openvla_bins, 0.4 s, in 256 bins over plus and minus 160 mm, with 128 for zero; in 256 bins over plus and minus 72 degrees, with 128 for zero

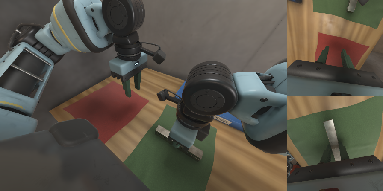R 108 139 305, 1 73 68, 58 -56 59, 25. L -38 -21 347, 0 72 69, -59 56 -58, 40. Base. Camera 347, 0 -73 -69

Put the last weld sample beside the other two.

128 130 130 128 127 127 83 128 128 128 128 128 128 92 128 128 128
